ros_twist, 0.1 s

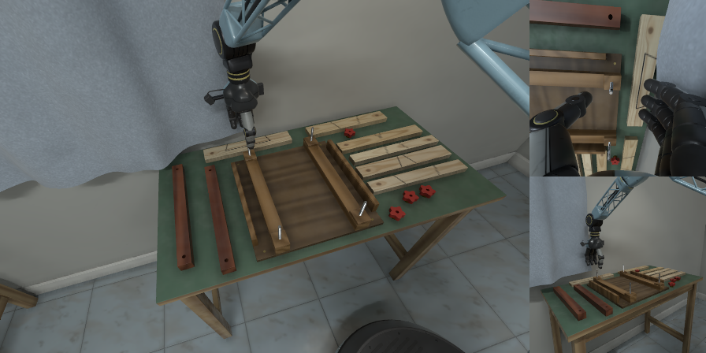R 896 58 914, 3 -1 -100, 95 -30 3, 85, tips 0 -56 176, 30 52 178, 0 52 178, -30 52 178. Base. Camera 330 337 1385, 58 -34 -74, -56 -83 -5

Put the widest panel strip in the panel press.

twist: {linear: {x: 0.099, y: -0.131, z: -0.092}, angular: {x: 0.00, y: -0.06, z: 0.05}}
gripper: {position: 0.076}
thumb: {thumb_x: 0.000, thumb_y: 0.022, thumb_z: 0.000}
index: {index_x: 0.000, index_y: -0.021, index_z: 0.000}
middle: {middle_x: 0.000, middle_y: -0.021, middle_z: 0.000}
ring: {ring_x: 0.000, ring_y: -0.021, ring_z: 0.000}
cmd_vel: {linear: {x: 0.000, y: 0.000}, angular: {z: 0.00}}
